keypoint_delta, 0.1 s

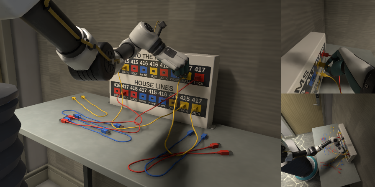R 168 157 877, 36 81 45, 79 -1 -62, 0, tips 13 39 124, 16 55 126, 6 44 66, -10 41 59, -21 40 53. Base. Camera 1219, 1 26 97, 100 -3 0

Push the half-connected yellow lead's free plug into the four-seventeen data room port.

R503500510498498504498498504t504519493i504479491m500500498r500501498l500501499 B500500500
